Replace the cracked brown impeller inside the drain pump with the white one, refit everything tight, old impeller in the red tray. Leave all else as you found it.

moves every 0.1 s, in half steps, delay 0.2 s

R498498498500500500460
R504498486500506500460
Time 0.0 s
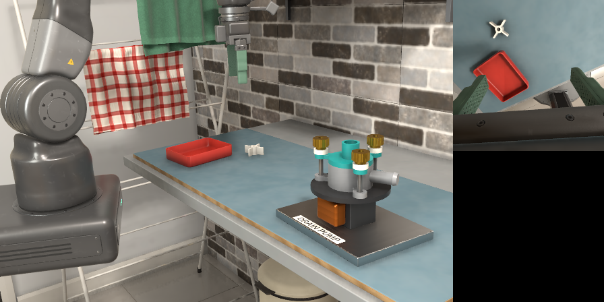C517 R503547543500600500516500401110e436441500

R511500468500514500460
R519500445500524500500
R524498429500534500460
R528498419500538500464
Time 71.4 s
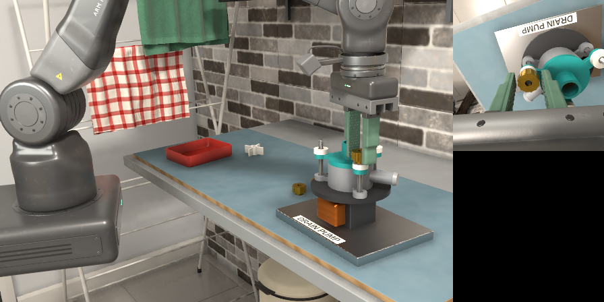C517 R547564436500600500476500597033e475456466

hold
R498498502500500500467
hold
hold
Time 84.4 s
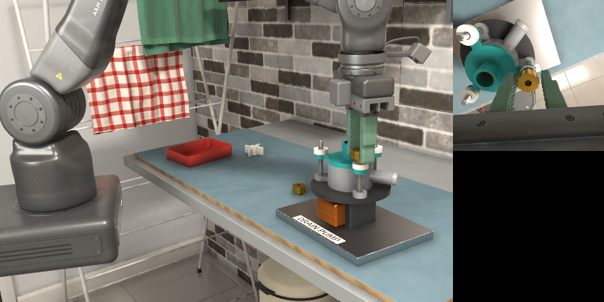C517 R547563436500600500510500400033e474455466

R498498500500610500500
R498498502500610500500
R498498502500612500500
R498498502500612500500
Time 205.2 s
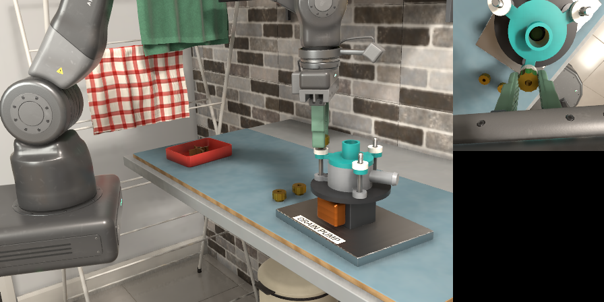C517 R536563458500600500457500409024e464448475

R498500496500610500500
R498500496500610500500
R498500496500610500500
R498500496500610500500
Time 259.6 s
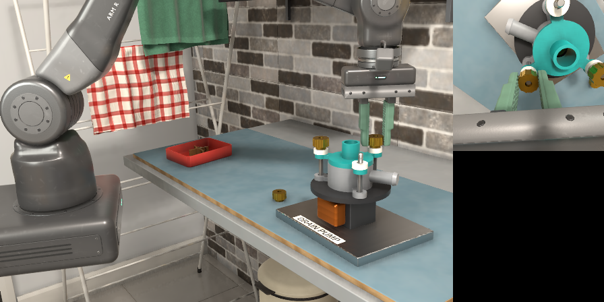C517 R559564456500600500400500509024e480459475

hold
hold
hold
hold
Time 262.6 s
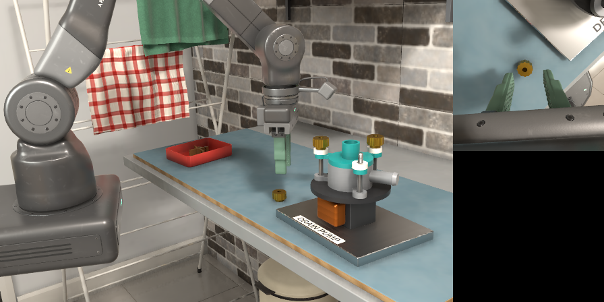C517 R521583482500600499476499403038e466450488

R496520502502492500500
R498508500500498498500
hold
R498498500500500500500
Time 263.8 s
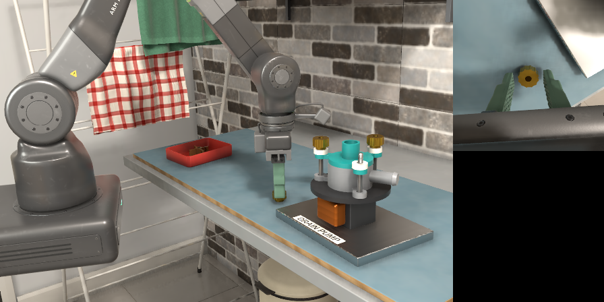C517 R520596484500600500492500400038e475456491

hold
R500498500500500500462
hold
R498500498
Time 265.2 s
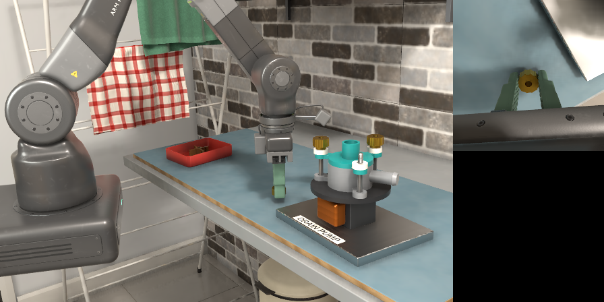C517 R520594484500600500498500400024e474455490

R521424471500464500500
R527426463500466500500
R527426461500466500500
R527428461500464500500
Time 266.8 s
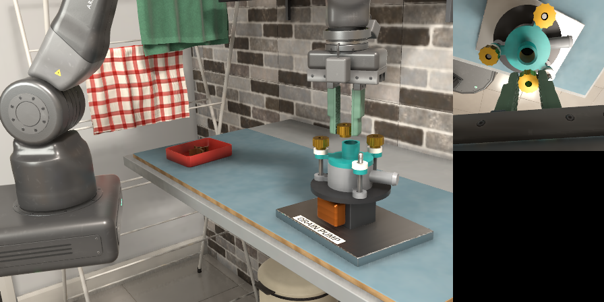C517 R544555443500600500585500448024e468451469

R502512492498492500500
hold
hold
R498498502
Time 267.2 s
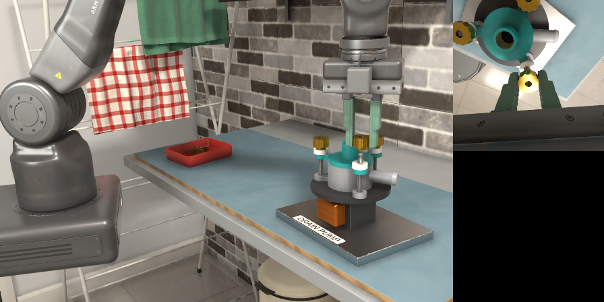C517 R548559436500600500592500461024e472454466

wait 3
R498500502
R498504504
R498508502
R498510502
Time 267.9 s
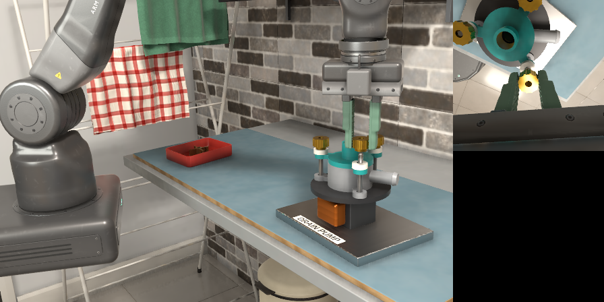C517 R547559436500600500592500461024e473454466

R498516500
R498518502
R498512502
hold
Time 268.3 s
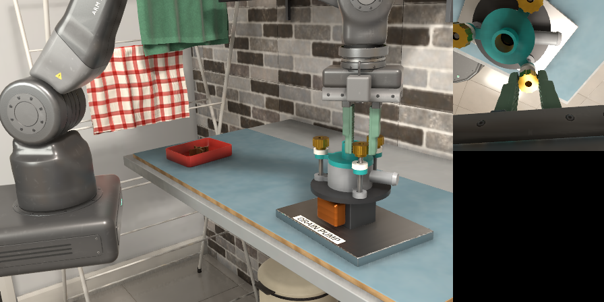C517 R547562436500600500592500461024e474455466

hold
R498500500500544500500
R498500500500586498500
R498500500500604498500
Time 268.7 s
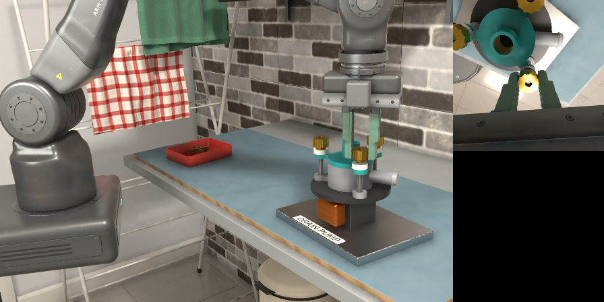C517 R547563436500600500592500461024e474455466

R498500500500606500500
R498500500500606500500
R498500500500606500500
R498500502500606500500
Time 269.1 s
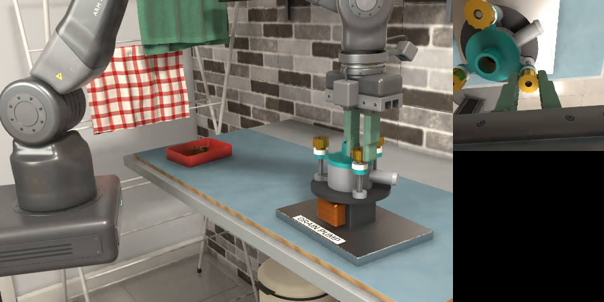C517 R548563436500600500546500411024e474455466

R498500502500606500500
R498500502500604500500
R498500502500604500500
R498500502500606500500
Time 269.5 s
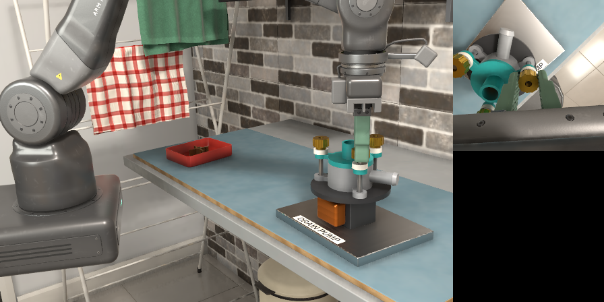C517 R548563436500600500470500405024e474455466

R498500502500606500500
R498500502500606500500
R498500502500606500500
R498500502500606500500
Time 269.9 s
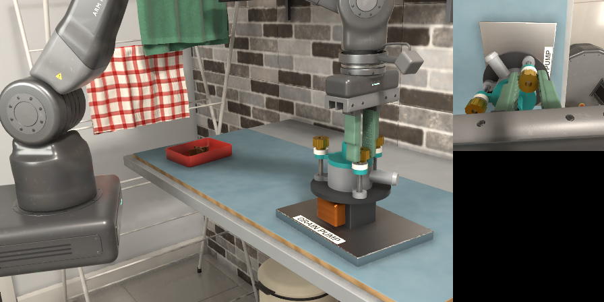C517 R547563436500600500412500452024e475456466

R498500502500604500500
R498500502500604500500
R500500502500606500500
R500500502500606500500
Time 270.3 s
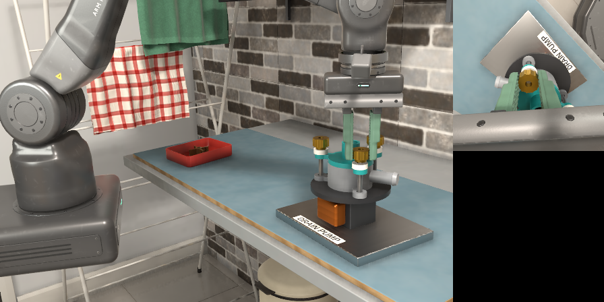C517 R547563436500600500404500527024e474455466

R500500502500606500500
R500500502500606500500
R500500502500598500510
R500500502500562500509
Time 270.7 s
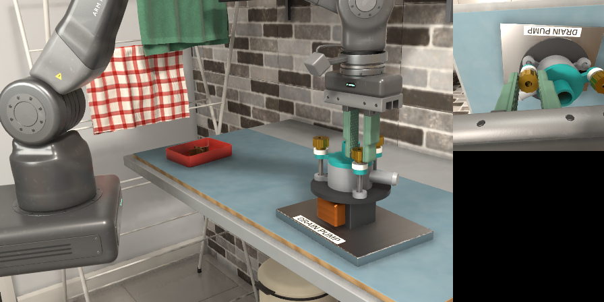C517 R547563436500600500451500587024e475456466

hold
R500500502500504500500
R498500502500492500500
R498498500500452500500
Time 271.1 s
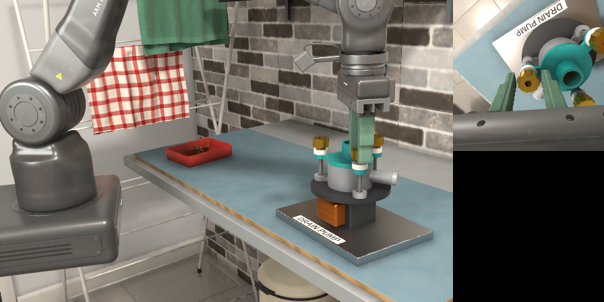C517 R547564436500600500496500600033e475456466

R498498500500412500500
R498498500500392500500
R498498502500386500500
R498498502500386500500
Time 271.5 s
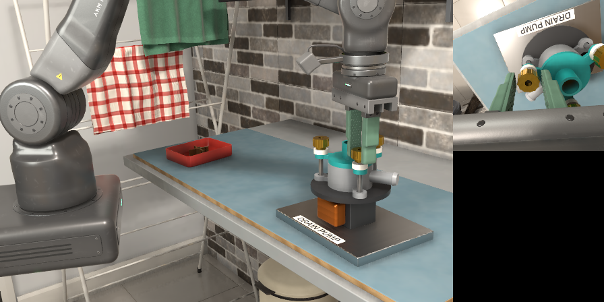C517 R548564436499600500464500593033e475456466

R498498500500386500500
R498498500500386500500
R498498500500386500500
R498498502500386500500
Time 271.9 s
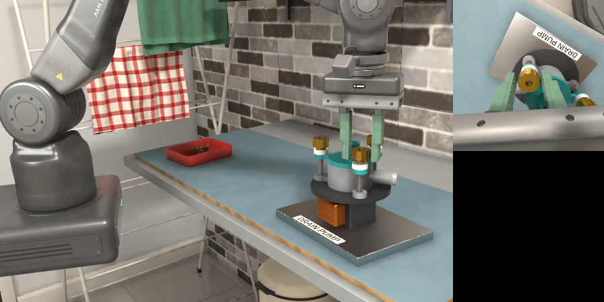C517 R548564436499600500407500536033e475456466

R498498502500386500500
R498498500500386500500
R498498500500388500500
R498498500500388500500
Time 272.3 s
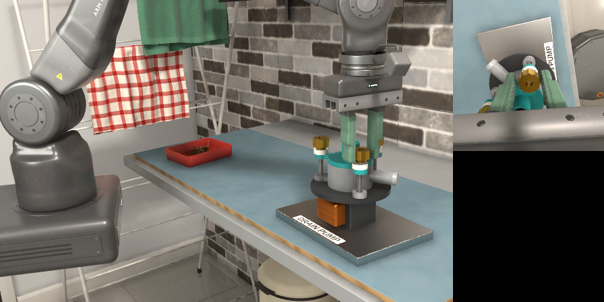C517 R548564436500600499411500454033e475456466

R496498502500386500500
R496498502500386500500
R498498500500386500500
R500498500500386500500
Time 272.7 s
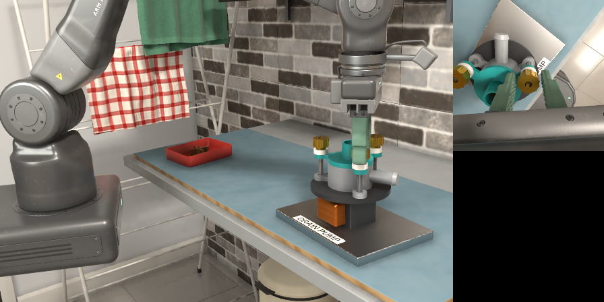C517 R547564436500600500474500403033e474455466

R498498500500386500500
R498498502500386500500
R498498502500388500500
R498498502500388500500
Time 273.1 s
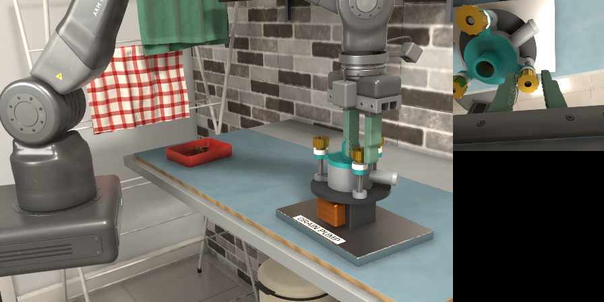C517 R548564436500600500554500416033e474455466

R498498500500386500500
R498498500500386500500
R498500500500386498500
R496500502500386498500
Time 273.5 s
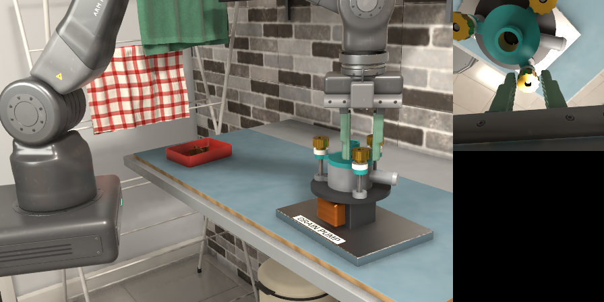C517 R548563436500600500599500484033e475456466

R496498500500386500500
R498496500500386500500
R498498500500394500500
R498498502500434500500
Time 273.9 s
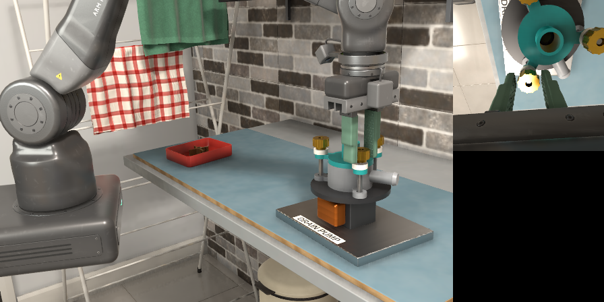C517 R547564436500600500578500562033e475456465

R498498502500476500500
hold
R498500500500500500467
hold
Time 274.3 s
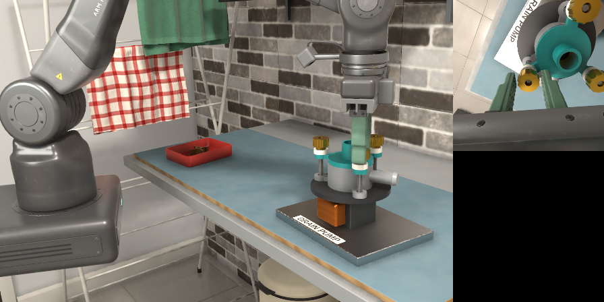C517 R547563436499600500538500593033e475456466

hold
hold
hold
hold
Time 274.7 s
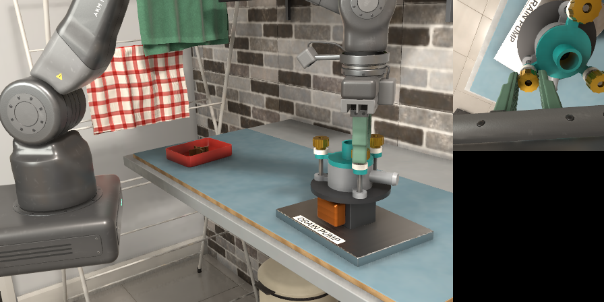C517 R548564436499600500538500593025e475456465

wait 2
R498498500500546498500
R498498500500592498500
R498498502500612500500
R498498502500614500500
R498498502500614500500
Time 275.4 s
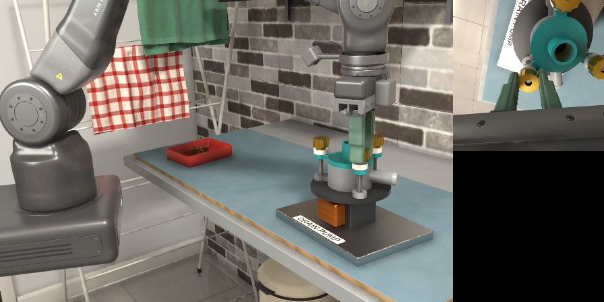C517 R548564436500600500566500576025e475456465

R498498502500614500500
R498498502500614500500
R498498502500614500500
R498498502500614500500
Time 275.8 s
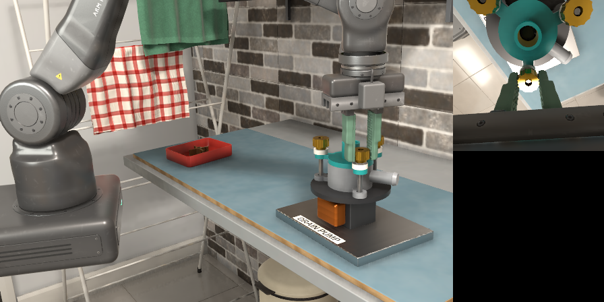C517 R547564436500600500600500502025e475456465

R498498502500614500500
R500498502500614500500
R500498500500614500500
R500498500500612500500
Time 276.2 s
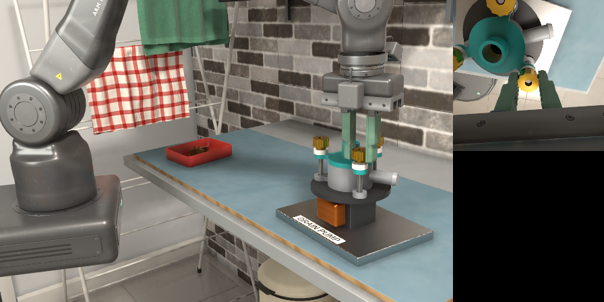C517 R547564436500600500568500427025e474455466

R500498500500612500500
R500498500500614500500
R500498500500614500500
R500498500500614500500
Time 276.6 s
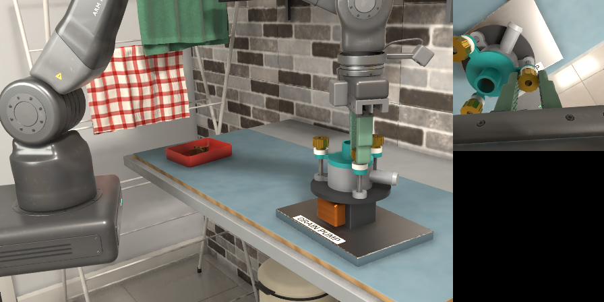C517 R547564436500600500492500400025e474455466

R500498500500614500500
R500498500500614500500
R500498500500614500500
R498498498500614500500
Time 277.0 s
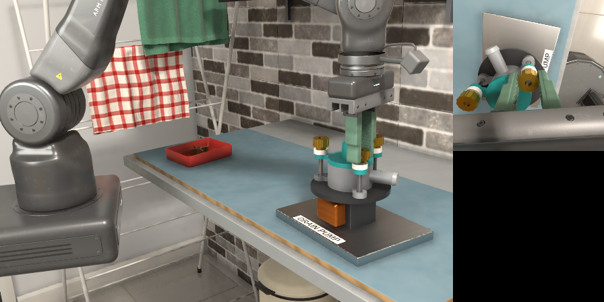C517 R547564436500600500421500439025e475456466

R498498498500614500500
R498498498500614500500
R498498498500614500500
R498498500500614500500
